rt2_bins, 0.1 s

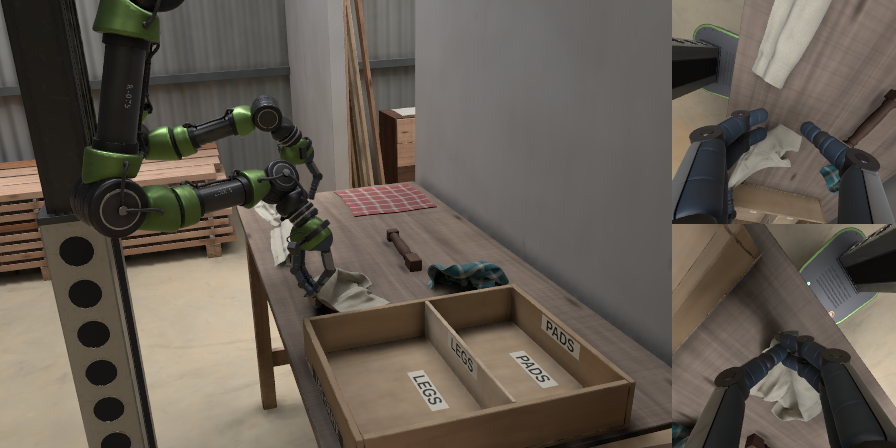R 338 -166 105, 0 0 -100, -81 59 0, 0, tips 0 -5 146, 12 5 147, -12 3 146. L 391 186 193, 3 -9 -100, 96 26 0, 36, tips 0 27 146, 12 -26 147, -12 -26 146. Base. Camera 103 -1332 685, 23 91 -35, 97 -26 -4

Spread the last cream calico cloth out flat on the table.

0 126 126 126 128 128 128 255 128 128 128 128 128 128 128 128 128 128 128 128 128 128 128 182 128 128 128 128 128 128 128 128 128 128 128 128
